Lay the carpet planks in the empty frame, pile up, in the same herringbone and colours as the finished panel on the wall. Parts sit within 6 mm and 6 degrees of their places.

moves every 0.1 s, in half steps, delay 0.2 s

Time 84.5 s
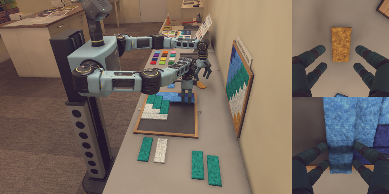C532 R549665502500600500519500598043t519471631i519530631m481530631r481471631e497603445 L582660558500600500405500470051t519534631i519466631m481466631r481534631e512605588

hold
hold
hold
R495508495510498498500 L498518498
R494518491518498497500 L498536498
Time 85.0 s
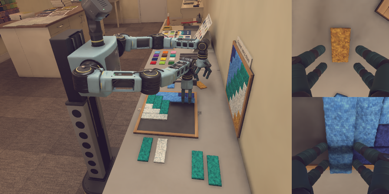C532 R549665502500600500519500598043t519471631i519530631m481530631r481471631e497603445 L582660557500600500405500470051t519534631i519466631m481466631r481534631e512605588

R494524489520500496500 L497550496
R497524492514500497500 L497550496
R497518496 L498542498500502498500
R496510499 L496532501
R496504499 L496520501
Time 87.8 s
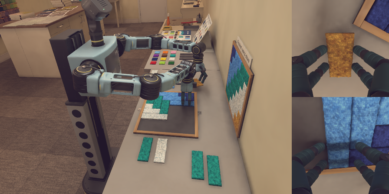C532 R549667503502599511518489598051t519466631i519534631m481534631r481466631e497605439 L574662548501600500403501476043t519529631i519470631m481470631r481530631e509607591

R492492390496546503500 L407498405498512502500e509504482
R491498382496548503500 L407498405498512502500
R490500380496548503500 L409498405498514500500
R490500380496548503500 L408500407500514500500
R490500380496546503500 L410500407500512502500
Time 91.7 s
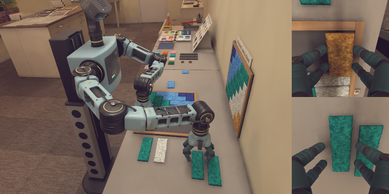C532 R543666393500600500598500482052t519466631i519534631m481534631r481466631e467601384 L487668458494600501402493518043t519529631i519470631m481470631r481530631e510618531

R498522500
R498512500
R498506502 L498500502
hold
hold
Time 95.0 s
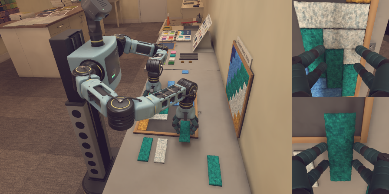C532 R536661433500600500598500482043t519470631i519530631m481530631r481470631e473601389 L502661496494600500402495517052t519534631i519466631m481466631r481534631e515615571

R485500582e532500533 L551500621502500498500
R485498582 L553502621501500496500
R483498582 L552500619501498496500
R483498582 L550500619
R483500582 L550498619502498498500
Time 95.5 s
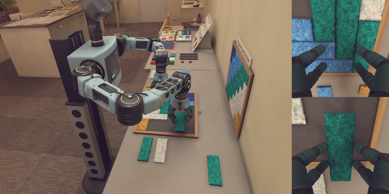C532 R533661452500600500598500481043t519470631i519530631m481530631r481470631e480602396 L514661522496600500401496516052t519534631i519466631m481466631r481534631e504611598

R485500582 L550498619502498498500
R484502580 L552496617501498496500
R484504580 L549494615
R486512570e525504548 L543494602
R488522557 L534494583502498498500
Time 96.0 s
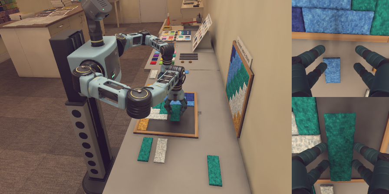C532 R529661470500600500598500482043t519470631i519530631m481530631r481470631e488603406 L526661549498600499401498514052t519534631i519466631m481466631r481534631e487603615

R492520534 L522496551
hold
hold
hold
hold
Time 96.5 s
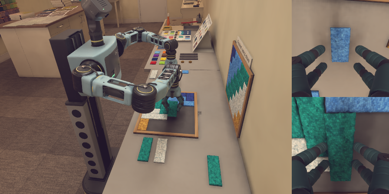C532 R527665482500600500598500482043t519470631i519530631m481530631r481470631e492605414 L533660566499600499401499513052t519534631i519466631m481466631r481534631e479599620

hold
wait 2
R497500496 L497498494
hold
R497500496
hold
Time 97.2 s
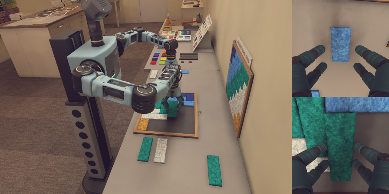C532 R527665482500600500598500482043t519470631i519530631m481530631r481470631e492605414 L533660565500600500401500513052t519534631i519466631m481466631r481534631e480600620

hold
R500508498502500510500 L496518499
R499518496503500518500 L498536498
R502524498504500520500 L498550498
R500524498503500514500 L498550500
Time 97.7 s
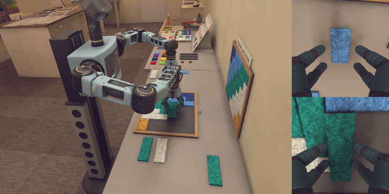C532 R527665482499600500598501482043t519470631i519530631m481530631r481470631e492605414 L533661565500600500401500513052t519534631i519466631m481466631r481534631e480600620

R498518500 L498542498
R498510500 L498532498
R498504502 L496520499
R499500504 L498512498
R499500504
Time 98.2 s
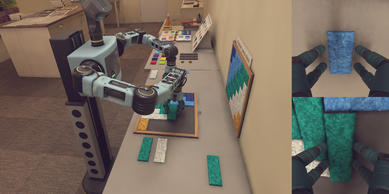C532 R527670482489599502598511482043t519470631i519530631m481530631r481470631e492608417 L533671565499600500401499513052t519534631i519466631m481466631r481534631e481602619

hold
hold
hold
Rt500502500i500497500m500497500r500503500 Lt500495500i500505500m500505500r500495500
Rt500501500i500501500m500499500r500499500
Rt500498500i500502500m500502500r500498500 Lt500495500i500505500m500505500r500495500
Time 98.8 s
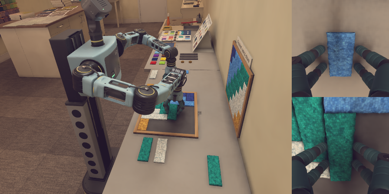C532 R528670482489599502598511482043t519470631i519530631m481530631r481470631e492608417 L533673565500600500401500513051t519533631i519466631m481466631r481534631e481603619

Rt500496500i500503500m500503500r500497500 Lt500498500
Rt500497500m500503500 Lt500496500i500507499m500507499r500493499
Ri500502500r500498500 Lt500496499
Rt500499500 Lr500494499
hold
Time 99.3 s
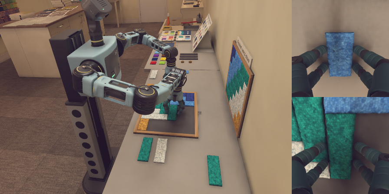C532 R528670483489599502598511482050t519467631i519533631m481533631r481467631e492608417 L533673565500600500401500513043t519529631i519469631m481470631r481530631e481603619

R494498499r500499500 L498488498
R488498500 L498470498
R486498501 L500454488500510500500
R492498499 L502450469500526500500
R498488498 L508454444500542500500e541502478
R502470498 L514462420500552500500
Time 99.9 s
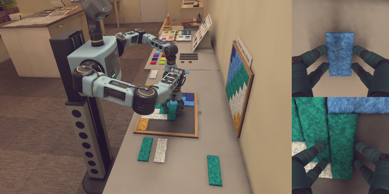C532 R526670483489599502598511482051t519466631i519533631m481533631r481467631e492608417 L533669565500600500401500515043t519529631i519469631m481470631r481530631e480602619

R497456484 L517472403500558500500
R489452463500500498500 L515484396500560500500
R478462433499500496500 L515494396500560498500
R469478406499500496500e456484415 L515498396500560498500
R463490387499500496500e442486405 L515498396500560498500
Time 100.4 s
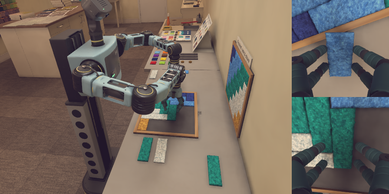C532 R526664480490599502598511482051t519466631i519534631m481534631r481467631e491606414 L536661548499600500414499551043t519529631i519469631m481470631r481530631e493604611

R462498379499500496500e429488403 L515498394500560498500
R461500377499500496500 L515498396500560500500
R461500377499500496500 L515498396500560500500
R461500377497500496500 L518498397498560498500e546500408
R462500379497500496500 L516500397498560498500e540496407
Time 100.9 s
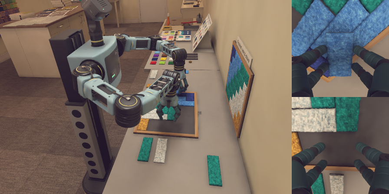C532 R519661457494600502598506482051t519466631i519534631m481534631r481467631e478603393 L540661524499600500447499585043t519529631i519469631m481470631r481530631e508609593

R462498379497500496500 L516500397498560498500
R462496379497500494500 L516502397500560498500
R465494388 L516508408500558498500
R471494408497500496500 L512520423498554498500
R479496439 L509522448498540498500
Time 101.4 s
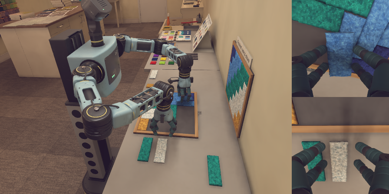C532 R510661427498600501598502482051t519466631i519534631m481534631r481467631e455600378 L545661499499600501496499600043t519529631i519469631m481470631r481530631e516608572

R488498470498500498500 L504516475498522498500
hold
hold
R498498502
hold
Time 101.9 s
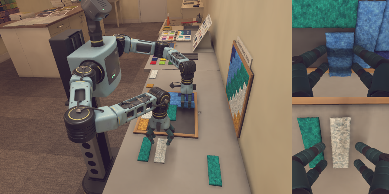C532 R507660416500600500598500482051t519466631i519534631m481534631r481467631e443599374 L547665489500600500518500598043t519529631i519469631m481470631r481530631e518609561

L498498502500500500500
hold
R499498504
hold
R499498504
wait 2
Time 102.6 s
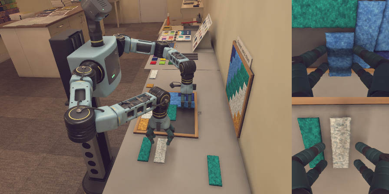C532 R507660416500600500598500482051t519466631i519534631m481534631r481467631e443599374 L547665489500600500518500598043t519529631i519469631m481470631r481530631e518609561

R497518496 L498508500510500498500
R499536492 L498518498518500497500
R498550488 L498526498520500496500
R496550491 L498524498
R497542494 L498518502506500499500
R498532500 L496510503
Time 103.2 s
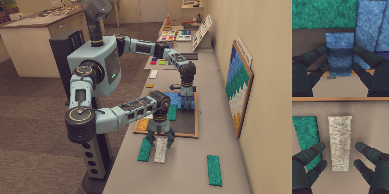C532 R507665415500600500598500482051t519466631i519534631m481534631r481467631e443600374 L547667489501600508518492598043t519529631i519469631m481470631r481530631e518609556

R498520502
R498512502
hold
hold
hold
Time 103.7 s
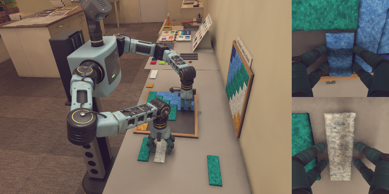C532 R507673414500600500598500482051t519466631i519534631m481534631r481467631e443602374 L546670489502599511518489598043t519529631i519469631m481470631r481530631e517610555

hold
hold
L499498504
L499498506
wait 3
Rt500505500i500495500m500495500r500505500 Lt500498500i500505499m500505499r500496499
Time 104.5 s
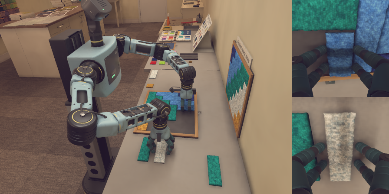C532 R507673414500600500598500482051t519466631i519534631m481534631r481467631e443602374 L546670490502599511518489598043t519529631i519469631m481470631r481530631e517610555

Lt500499500i500502500m500502500r500499500
Ri500495500m500495500r500505500 Lt500501500i500499500m500499500r500501500
Ri500496499m500495499r500504499 Lt500503500i500496500m500496500r500503500
Rt500503500i500493499m500493499r500506499 Lt500503500i500496500r500503500
Lt500503500
Rm500494499 Li500499500r500502500
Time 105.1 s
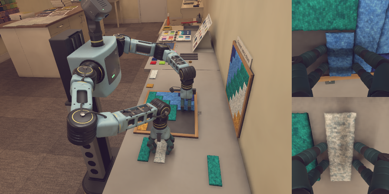C532 R507673414500600500598500482044t519470631i519531631m481531631r481470631e443602374 L546670490502599511518489598046t519530631i519468631m481469631r481531631e517610555

Rm500495499
R498496502t500504499i500495499 Lt500501500
R498480502 L501500508
R499462504500498500500e500486498 L503500514
R499450516500490500500e506480499
R500450533500478500500e517488503 L499494506
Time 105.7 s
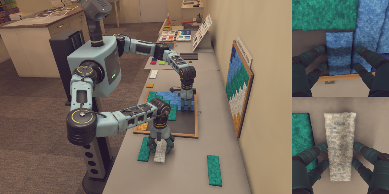C532 R507671414500600500598500482043t519470631i519530631m481530631r481470631e443602374 L547670490502599511518489598052t519534631i519466631m481466631r481534631e517610555

R503458552500468500500e532494506 L498478502
R504466566500462500500 L497462505500498498500
R505478572500462500500 L488452525500488498500
R506488576500460500500 L479454551498474500500
R504496579500460500500 L464468582498462500500e493490587
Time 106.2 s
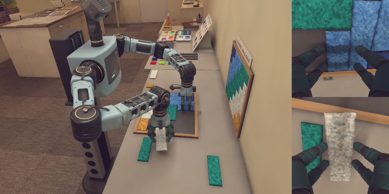C532 R507662423500600500600500502043t519471631i519530631m481530631r481470631e447599375 L547666491502599511518489598052t519534631i519466631m481466631r481534631e518609557

R504500579500460500500 L454486606496456501500
R504500577500460500500 L447496620496454501500
R504500577500460500500 L443500624496452503500
R506498576500460500500 L443500624498452502500
R505498574502460500500 L443500624498452502500
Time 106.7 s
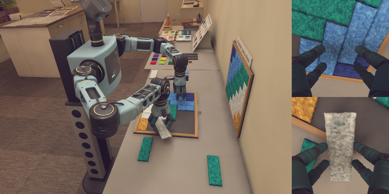C532 R509661440500600500595500532043t519471631i519530631m481530631r481470631e460601380 L538661511500600508488492599052t519534631i519466631m481466631r481534631e515608577

R505498574502460500500 L445500624498452500500
R503498575502462500500 L445500624498452500500
R504498577500462500500e558500550 L445500624498452500500
R503500575500460500500 L446500626498452500500
R505500574500460500500 L448500625500452500500
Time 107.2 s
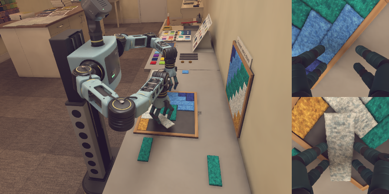C532 R510661457500600500580500560043t519471631i519530631m481530631r481470631e473603389 L526661539498600505453495588052t519534631i519466631m481466631r481534631e500606604

R503500575502460500500 L447500623500452500500
R503498575502460498500 L447500623500452500500
R503498573502460498500 L447500623498452498500
R505498572500460498500 L447498623500454498500e358442524
R505500572500460500500 L447496620500454498500e363448507
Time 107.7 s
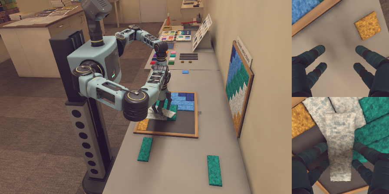C532 R512661474500600500558500582043t519471631i519530631m481530631r481470631e484603401 L515661567498600502424497565052t519534631i519466631m481466631r481534631e472596623

R505502572502460500500 L444494618500454498500e363454495
R505506570502462500500 L439494613500452498500
R503514560502464500500 L445494598500456498500
R501522549502468500500 L455496575500462498500
R501518528502478498500 L473496543500476500500
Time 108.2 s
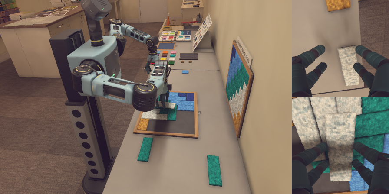C532 R513662489499600499533501594043t519471631i519530631m481530631r481470631e492603416 L504661591499600500407499537052t519534631i519466631m481466631r481534631e439584625

R500510510
R498502500 L496498503
hold
L498498498502500500500
hold
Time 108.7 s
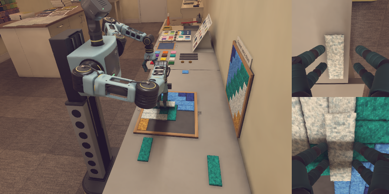C532 R514665496500600500518500598043t519471631i519530631m481530631r481470631e494605422 L499660601500600499402500520052t519534631i519466631m481466631r481534631e429580621

hold
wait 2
R497500496 L497498496
hold
R497500496 L497498496
hold
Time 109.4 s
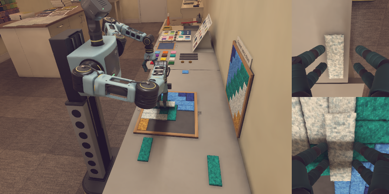C532 R514665496500600500518500598043t519471631i519530631m481530631r481470631e494605422 L499660601500600500402500520052t519534631i519466631m481466631r481534631e429580621

hold
B500499500
B501491500
B502477500
R499498492 B504462500
B505451500
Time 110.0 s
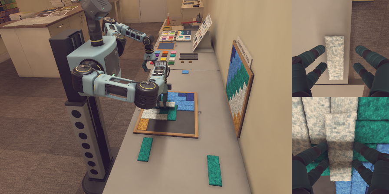C532 R513665495500600500518500598043t519471631i519530631m481530631r481470631e494605420 L499660600500600500402500520052t519534631i519466631m481466631r481534631e429580620

B506445500
B506446500
B505453500
B504464500
B502479500
